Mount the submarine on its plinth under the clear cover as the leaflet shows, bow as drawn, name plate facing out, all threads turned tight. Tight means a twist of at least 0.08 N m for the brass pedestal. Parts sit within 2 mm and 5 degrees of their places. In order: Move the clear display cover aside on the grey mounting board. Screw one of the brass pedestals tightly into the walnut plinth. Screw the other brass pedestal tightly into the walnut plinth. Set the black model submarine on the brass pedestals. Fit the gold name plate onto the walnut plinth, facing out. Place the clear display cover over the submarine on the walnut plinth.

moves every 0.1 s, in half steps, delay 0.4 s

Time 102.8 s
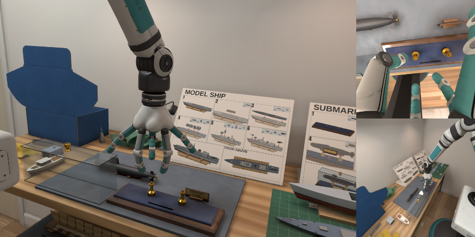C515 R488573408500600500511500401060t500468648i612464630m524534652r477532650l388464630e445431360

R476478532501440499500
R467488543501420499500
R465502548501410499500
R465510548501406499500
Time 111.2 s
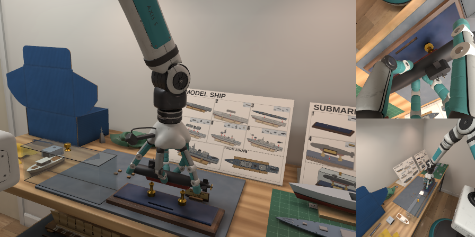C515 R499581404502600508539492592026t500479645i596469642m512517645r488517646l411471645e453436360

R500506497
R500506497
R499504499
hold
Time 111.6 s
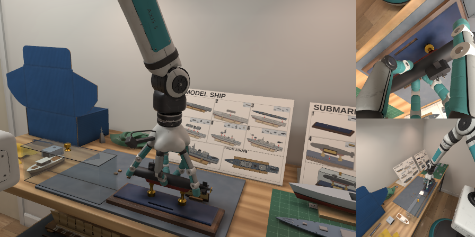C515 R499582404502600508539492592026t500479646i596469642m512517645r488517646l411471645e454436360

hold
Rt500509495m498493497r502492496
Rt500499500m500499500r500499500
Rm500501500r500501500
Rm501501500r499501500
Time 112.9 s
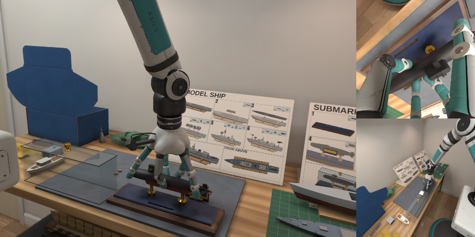C515 R499584404502600508539492592034t500474646i596469642m514520646r486520646l410471645e455437361

R500490497i506498494l495499496
R499474496i504499496l497499497
R497456494i503499497
R499438493i504499496
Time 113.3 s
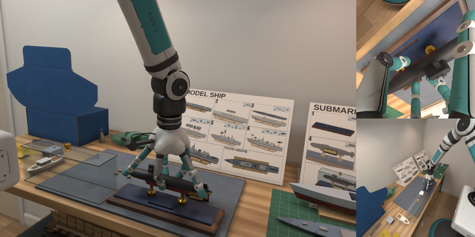C515 R499584404502600508539492592044t500470647i607465635m517524646r482525646l392465634e455437361

R499432493i504499496
R499436493i504499496l498499498
R500454494
R500478497
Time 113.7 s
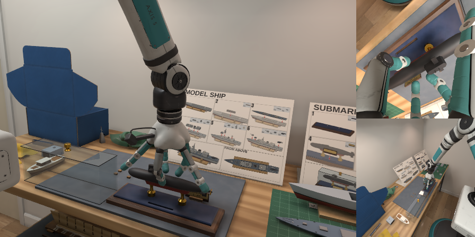C515 R499577404502600508539492592044t500470647i610465632m517524647r482524647l390464632e450432357

Rl496499496
hold
hold
Rt500507501m504505500r496505500l498499498
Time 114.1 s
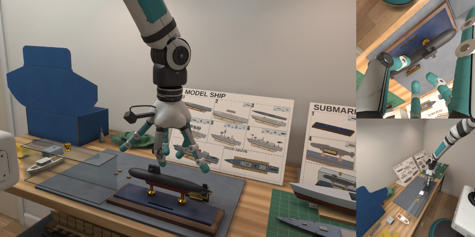C515 R499566403502600508539492592044t500470647i611464631m517524647r482524647l391464633e446428352

Rt500509500i495501504m507509503l509503507
Rt500517493i493502506m507509503r496505500
Rt500520488i490503508m507509502r496506500l510503507
Rt500519488i490503507m507509502r496506501l510503507
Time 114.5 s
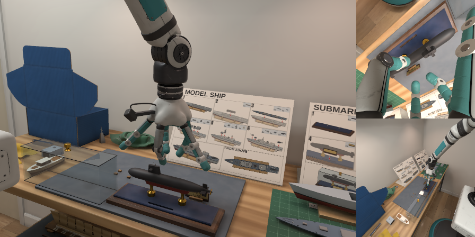C515 R499566403502600508539492592044t500471647i611464631m518525647r482525647l391464632e446428352

Rt500515490i490503507m507510501r496506500l510504506
Rt500512492i494502504m507510501r495506500l511504506
Rt500511492m507510500r496506499l511504505
Rt500511492i499500501m507510500r495506500l511504505
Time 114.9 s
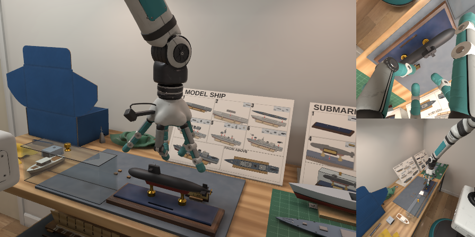C515 R499566403502600508539492592044t500490639i602467639m525534649r478531647l404468642e446428352

Rt500510493m507510500r495507500l511504504
Rt500510492i498500501m507510499r496506500l512504504
Rt500509492i497501501m507510499l512503503
Rt500509491i504499497m507510498l512503503
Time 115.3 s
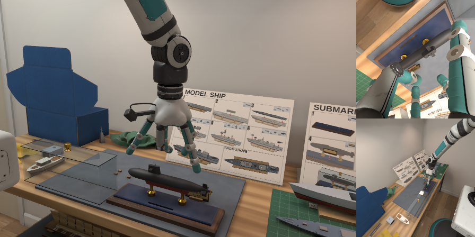C515 R499566403502600508539492592059t500507628i594470644m534547650r472538647l418473650e446428352

Rt500509490i504499497m507510498r499501500l512504502
Rt500508489i494502503m507510497l512504502
Rt500507490i490503505m507509497l512504501
Rt500504492i489504505m507509496l512504501
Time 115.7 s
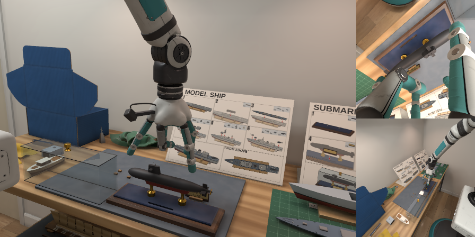C515 R499566403502600508539492592081t500519618i591470645m543559650r468544647l431477654e446428352

Rt500502497m507509496l512504500
Rt500500498i496501501m507509495l512504500
Rt500499497i496501501m507509495l512504499
Rt500499499i495501501m506509495l512504499
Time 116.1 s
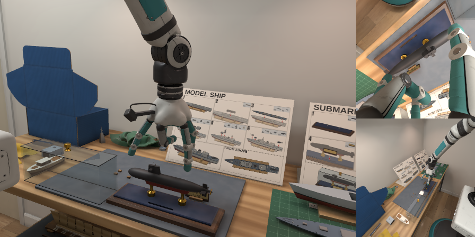C515 R499566403502600508539492592095t500528607i587472647m550568647r468544647l443481656e446428352

Rt500499499i495502501m506509494l512504498
Rt500500498i496502501m506509494l512504498
Rt500500497i496502501m506508493l511504498
Ri496501501m505506495l511504497
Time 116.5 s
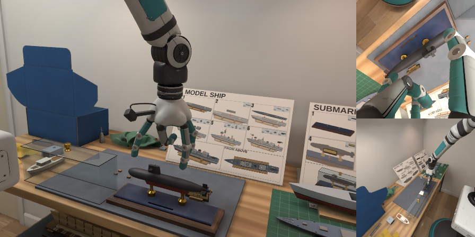C515 R499566403502600508539492592105t500528602i580474649m558580641r468544647l459487655e446428352

R500496497i496501500m504505496l511504497
R501478499500506500500t500500498i497501500m502503498l511503496
R507466502499512501500t500499498i497501500l511503496
R524486510497522503500i496501500l511503495
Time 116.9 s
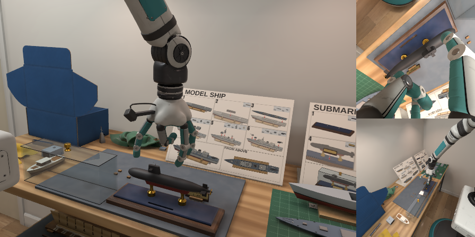C515 R499566403502600508539492592113t500528600i575476650m565589634r468544647l472491653e446428352

R541518519496530504500i496501500l510503495
R548544520494534503500t500500501i496501500l510504495
R545556520494538503500t500501501i496501500l510503494
R542560518494540503500i496501500l510503494
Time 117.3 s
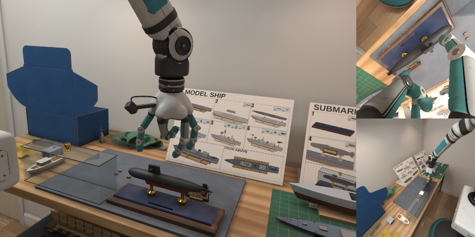C515 R500561403501600507545493589115t500527598i572477650m567592632r468544647l483494649e444427351

R539560517496540501500t500500498i496501500l509503494
R537558515494534500500i497501500l509503493
R532554513496528499500i497501499l509503493
R524548510497520500500t500500501i497501499l509503493
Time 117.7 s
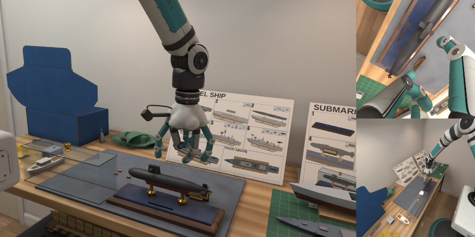C515 R510571408500600503567498574115t500527599i567478650m567592632r468544647l495498643e454435359

R515542507500514500500i497501499l508503492
R507524502t500500502i496501499
R501506499t500501502i496501499l504501495
Ri496501499l503501496
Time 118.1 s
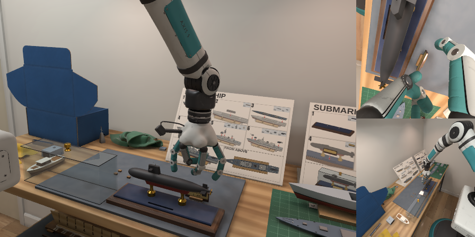C515 R518584411499600499583501556115t500527597i563479650m567592632r468544647l505501635e463446366

Ri496502499l502501496
Ri496502499
Ri496501499l501500497
Ri497501499l501500497
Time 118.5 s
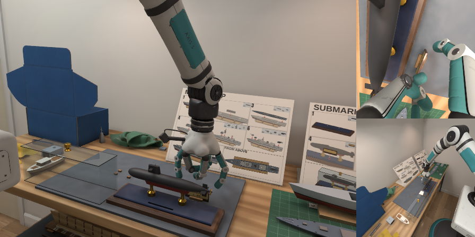C515 R519588412499600499585501552115t500528600i557481648m567592632r468544647l513504627e466451368

Rl501500497
Rl501500496
R499500499
R499510499l501500496
R499522499l501501496
R499528499
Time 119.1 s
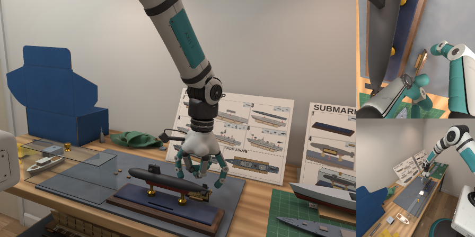C515 R519588412499600499585501552116t500528600i553483647m567592632r468544647l514505622e466451368

R499526499
R497522497t500499501
R497516497
R499512499
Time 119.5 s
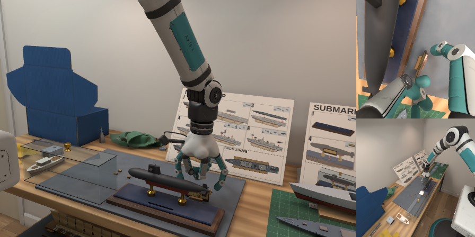C515 R519592412499600499585501552116t500529600i553483647m567592632r468544647l515505618e468453370

R499508499l501500499
hold
hold
hold
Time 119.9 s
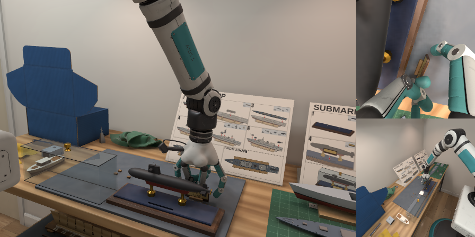C515 R519597412499600499585501552116t500528599i553483647m567592632r468544647l515505618e469456371

hold
Ri493502501r505494501
Ri494502501r503495502
Rt500500501i494502501r504495501
Ri494502501r504494501
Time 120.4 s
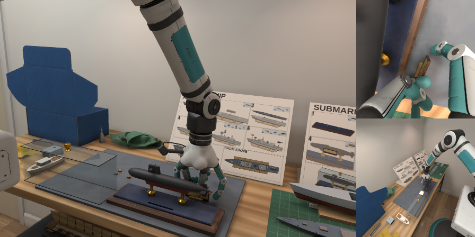C515 R519597412499600499585501552115t500528600i553483647m567592632r468544647l515505617e469456371

Ri493502501r505493500
Ri493502500r505493500
Ri492503500r505493500
Ri492503499r505493499
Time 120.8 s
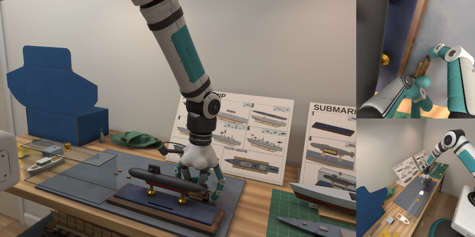C515 R519597412499600499585501552112t500528600i547485648m567592632r471539648l515505618e469456371

Rr506493499
Rr506494498
Ri493504499
hold
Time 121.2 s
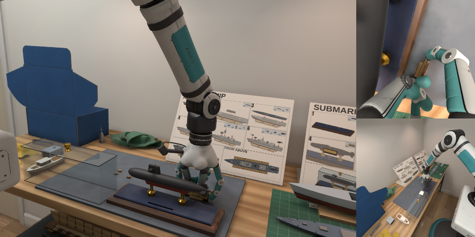C515 R519597412499600499585501552108t500529599i542486649m567592632r475534649l515505618e469456371

hold
hold
R497476497
R493452493
R478428480503500497500
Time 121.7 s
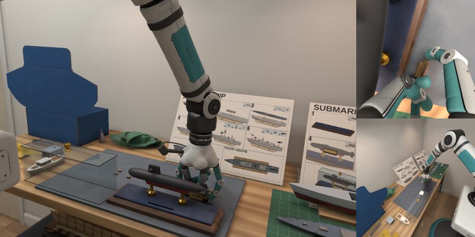C515 R519597412499600499585501552107t500528600i541485649m567592632r475533649l516505617e469456371

R459414467506502494500
R448406458509502494500
R443408455510500493500
R441410454511500492500
